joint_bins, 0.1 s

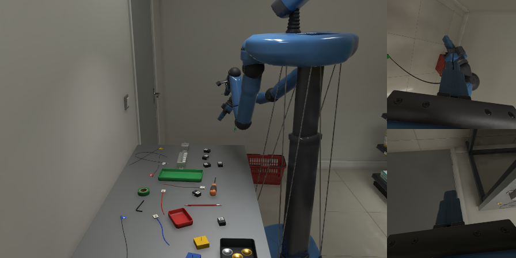R joints -13 43 45 32 -68 -63, 703 39 113, 22 55 -81, -93 36 0, 0. L joints -15 15 138 0 -110 -96, 524 96 348, 66 -17 -73, 67 -29 68, 0. Torso joints 770. Base. Camera -1394 1332 853, 85 -43 -32, -46 -89 -2

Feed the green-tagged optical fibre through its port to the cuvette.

128 128 128 128 128 128 0 117 127 131 127 127 113 0 128 128 128 128
